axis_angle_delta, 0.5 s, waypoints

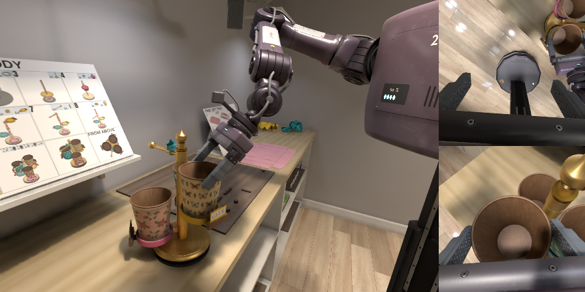R 534 -64 240, 66 14 -74, 22 -98 1, 103. L 499 118 520, 0 0 -100, 0 -100 0, 110. Base. Camera 557 398 443, -12 -95 -29, -99 12 4

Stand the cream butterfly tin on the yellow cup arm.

right position: -0.8 -0.1 0.7; rotation: 0.90 0.33 -0.28 0.1; gripper: 11.0
left position: 0.0 0.0 0.0
base: 0.0 0.0 0.0
